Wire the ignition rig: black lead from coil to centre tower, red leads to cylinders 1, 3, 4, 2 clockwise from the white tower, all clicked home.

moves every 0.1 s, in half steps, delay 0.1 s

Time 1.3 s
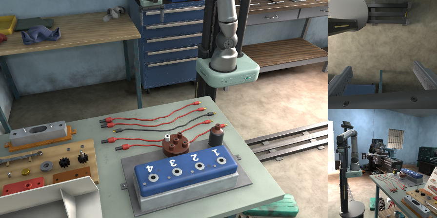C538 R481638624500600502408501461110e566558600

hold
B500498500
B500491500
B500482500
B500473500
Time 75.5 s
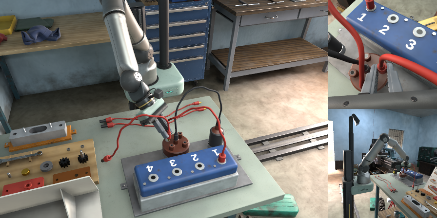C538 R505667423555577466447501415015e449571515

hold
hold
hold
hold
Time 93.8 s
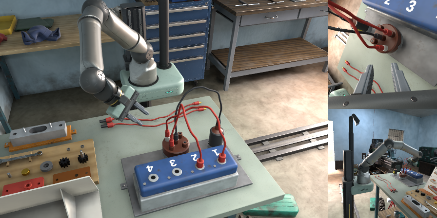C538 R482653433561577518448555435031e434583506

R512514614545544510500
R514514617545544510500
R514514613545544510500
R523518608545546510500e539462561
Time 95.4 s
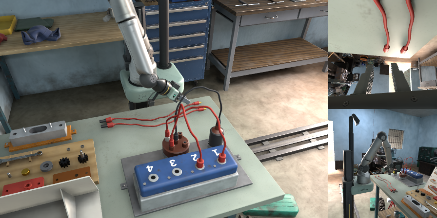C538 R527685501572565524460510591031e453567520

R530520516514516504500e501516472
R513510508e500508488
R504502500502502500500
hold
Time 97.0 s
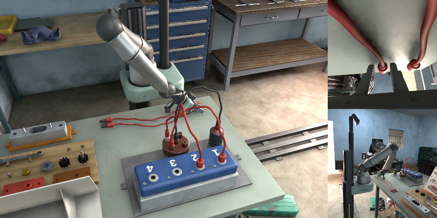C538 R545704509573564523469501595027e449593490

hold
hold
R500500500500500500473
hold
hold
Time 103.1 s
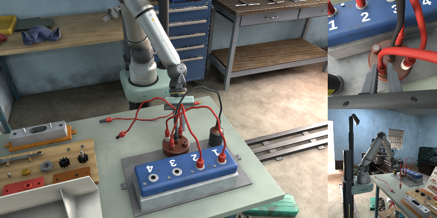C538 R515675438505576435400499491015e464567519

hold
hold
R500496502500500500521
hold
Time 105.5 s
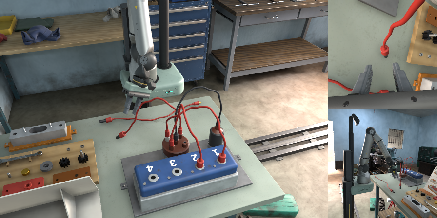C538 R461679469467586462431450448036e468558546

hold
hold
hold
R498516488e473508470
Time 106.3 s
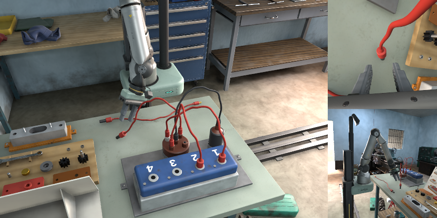C538 R457687464464586463433449446036e459561533

R489544472
R490532483500500500500
R489526489
R495514493
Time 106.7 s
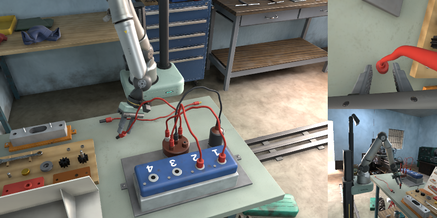C538 R455697458464586464432449447036e452569519

hold
hold
hold
R500500500500500500464
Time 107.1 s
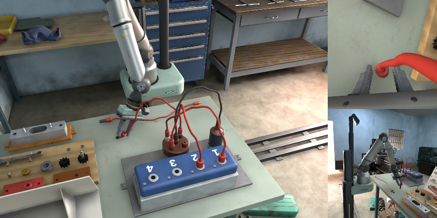C538 R455698457464586464432449447036e451570517

hold
hold
hold
R500496500
R504478497500496496500
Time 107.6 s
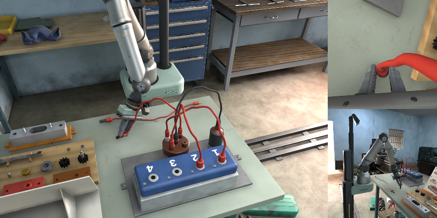C538 R455698457464586464432449447021e451570517

R509454491501492492500
R512428485501486492500
R515408476501482494500e524462584
R523396461500476496500e519472573
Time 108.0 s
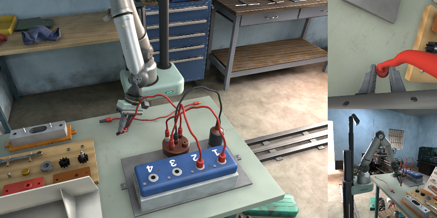C538 R456689455470587462434452442021e454564527

R529398443500472496500e510484550
R538414422503470490500e480500512
R546434407506468483500e441520470
R551456396509466477500e409542434
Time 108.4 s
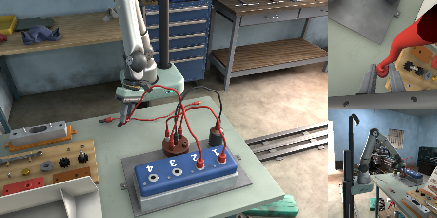C538 R463667443482589458444456430021e455561537

R554472390509466473500e401564407
R554484388509468473500e412582394
R554488388507470473500e431596389
R560488391510470467500
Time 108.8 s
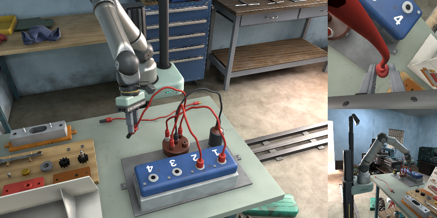C538 R474660419509593464457471414021e436574518

R571490396511470459500
R589498414512470453500
R605506434512470453500
R600510454509476463500
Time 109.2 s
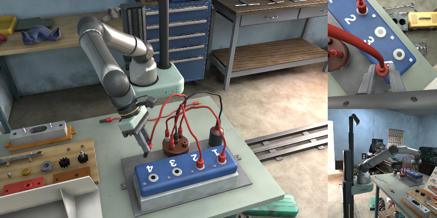C538 R490658397543588479473491404021e429600493

R586514470505482474500
R560514485502490484500
R537518493501496494500
R515510496
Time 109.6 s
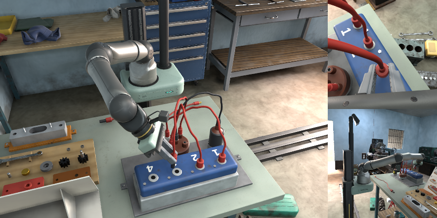C538 R509661390563577491486500401021e438617479

R504502499500500500500
hold
hold
R500508502
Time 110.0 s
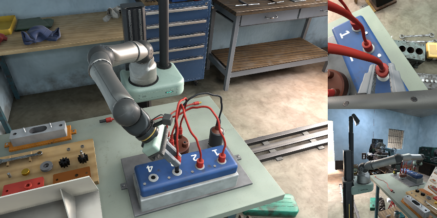C538 R511662389564577492487500401021e439618478

R500514502
R500518500
R500522500
R500526500
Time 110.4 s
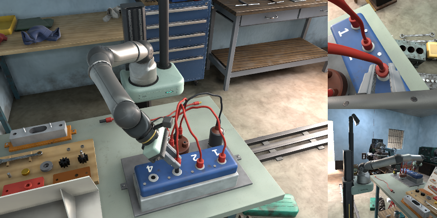C538 R511665390564577492487500401021e439619478

R500528500e492518497
R500528502
R500532500
R500532500
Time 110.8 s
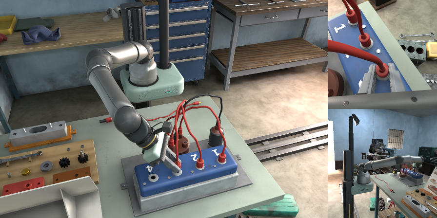C538 R511670390564576491487499401021e437621478

R500536500
R500524500
R500518500
R500508500
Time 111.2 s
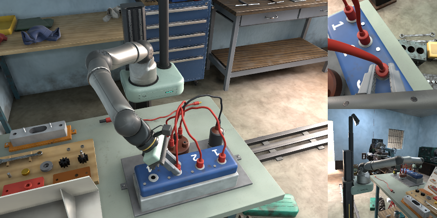C538 R511672390564576491487499401021e437623477

R500498500
R500496502
hold
hold
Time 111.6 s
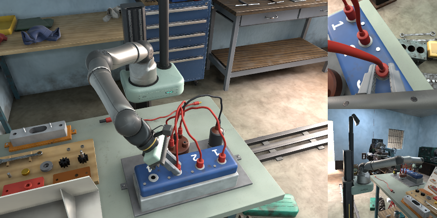C538 R511672390564577491487500401021e437622478

R500496502500500500510
hold
hold
hold
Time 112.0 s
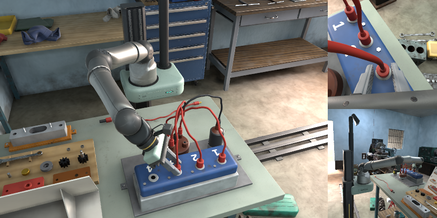C538 R511672390564577491487500401031e437622478

R490494501
R473482503
R453466508
R435450518
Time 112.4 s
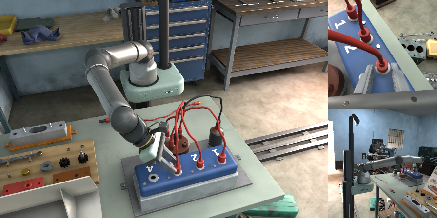C538 R507669390564577491487500401031e436621479

R423442533506504501500
R419440552514512502500
R426450575524520505500e445440566
R434464595533532508500e450432576
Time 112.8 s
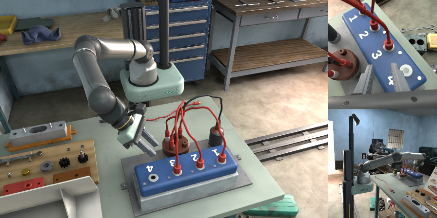C538 R490656400562578492480506402031e426612488

R450478607541538509500e464426582
R465488617545540510500e479422584
R481500623545542510500e492424584
R494510626545542510500e504428581
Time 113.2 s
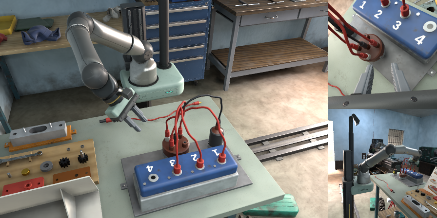C538 R481652423555583500452531418031e417596506

R502514627545540510500e515432576
R506514626545540510500e523436573
R506514626545540510500e531440574
R506514626543540509500e537444573
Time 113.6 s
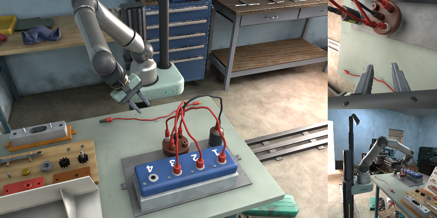C538 R481655451551585511428549451031e420580524

R511514624543540509500e543448572
R515516623545540510500e550452565
R526522616547540510500e556460549
R539530604545542510500e555468531
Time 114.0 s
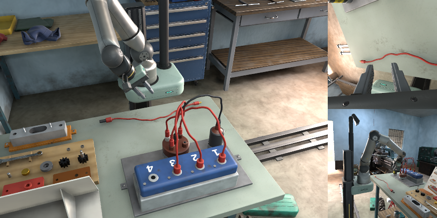C538 R484659478550584523415552493031e429568540

R555540590545542510500
R569548577545542510500
R583554565545540510500
R590558558543540509500
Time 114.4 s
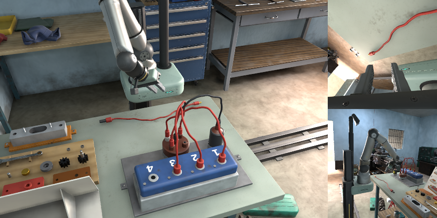C538 R497668497553578534417541537031e440563542

R592560554541540509500
R592558552541540509500e495536413
R585554547539538509500e497542411
R574548539533534508500e502544416
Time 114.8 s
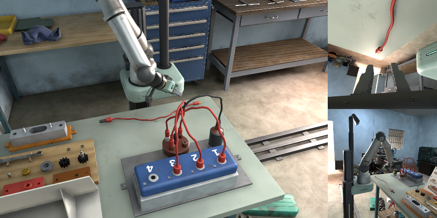C538 R517681509559569542431517570031e440569525

R559536530523526507500e504538432
R542526519516518504500e504530452
R523514511510510501500e501520472
R509504505504504500500
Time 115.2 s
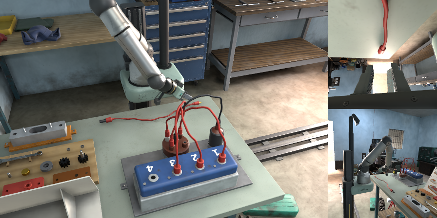C538 R529689515563565543444501583031e441577510

hold
hold
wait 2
R511516507
R522532515
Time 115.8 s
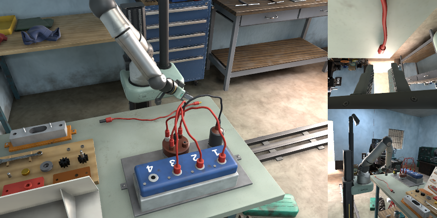C538 R529689515564564542445500583031e441578509

R532542518
R534546520
R530542520
R522532515
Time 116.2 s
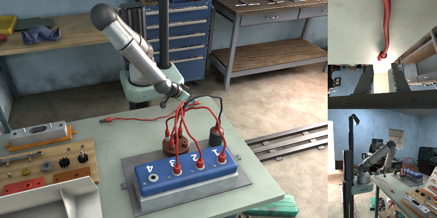C538 R535697519564564543444500583031e443588497

R517526512
R515522510
R509512505
hold
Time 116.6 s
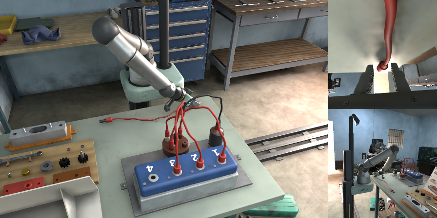C538 R540704523564564543444500583031e445597488

R498500500
hold
hold
hold
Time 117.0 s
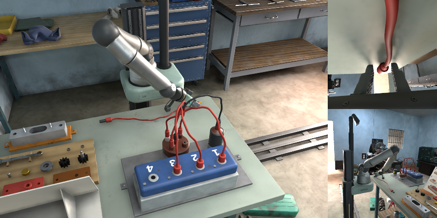C538 R540704523564564542444500583031e445597488

R500500500500500500469
hold
hold
hold
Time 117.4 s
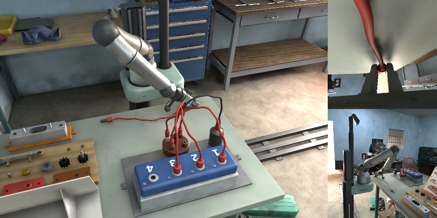C538 R540704523564565542445500583015e445597488

R500488496498500502500
R499470490493498505500
R496448481487496510500e531408574
R495426473482492514500
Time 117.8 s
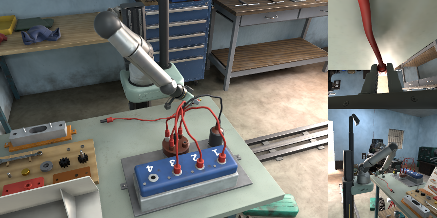C538 R540699521561568541444501583015e447591492

R492412465478490517500e554376646
R491410457471490523500e559394660
R489416442467488526500e569420656
R488428422464484532500e575450628
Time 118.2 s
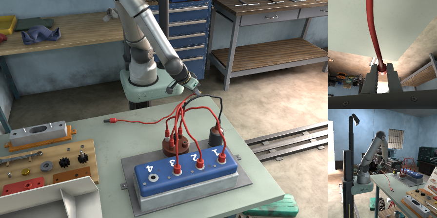C538 R538681512547583529437508577015e458566523

R484442403459482535500e560476582
R481460393455482537500e535492529
R480472389453484538500e519500490
R482478383453484538500e518506472
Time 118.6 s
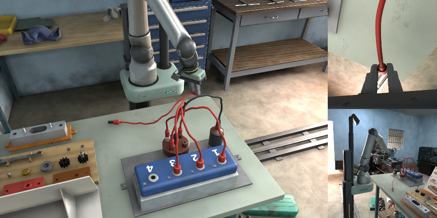C538 R534669491520598505425512565015e471559541

R483480381453482536500e519510464
R483480381453482536500e521512462
R483478381453484536500e525514459
R481480379453484536500e528518455
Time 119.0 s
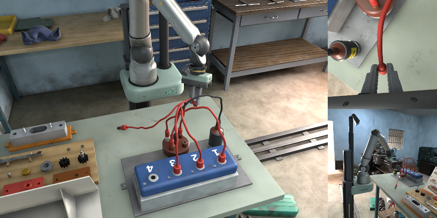C538 R530664466494596472414510551015e474561534

R477488378457484535500e525522449
R468504381466488528500e517526442
R465518391475490519500e512528439
R465526409484494512500
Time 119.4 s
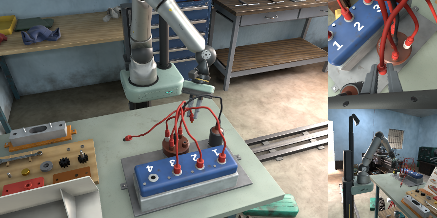C538 R524663440478581446409502540015e479565523

R472528430491496507500
R482528453
R489522474
R493512489
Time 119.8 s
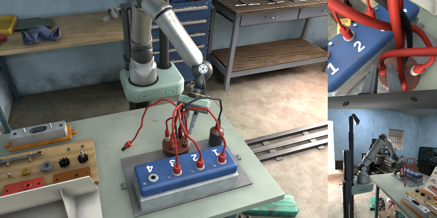C538 R519668426476577441408501538015e480570513

hold
hold
hold
hold
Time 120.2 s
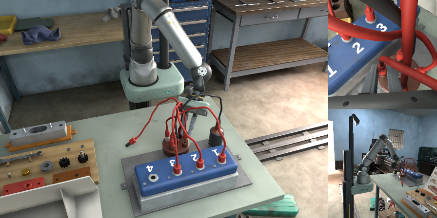C538 R519669426476577441407501538015e480571512

hold
hold
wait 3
R498504500493500505500
R496510500489500507500
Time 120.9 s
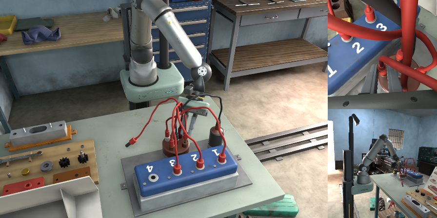C538 R519669426476577441407501538015e480571512

R498514500491500505500
R500516500
R500520500
R500524500
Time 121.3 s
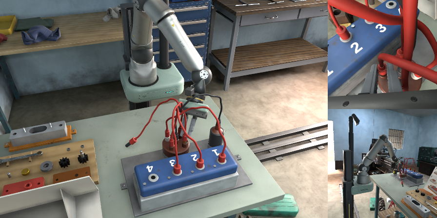C538 R518671426473572436407499538015e482572511

R500526500
R500526500
hold
hold
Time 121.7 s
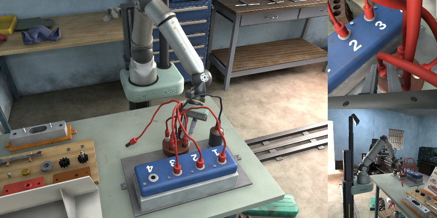C538 R518674426473571435408500538015e484573509

R500506500
R500498500
R500496500
hold
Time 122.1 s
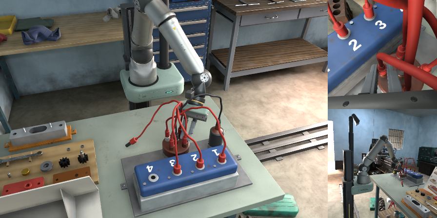C538 R518674426473572436407499538015e483573510

hold
R500496502500500500510
hold
hold
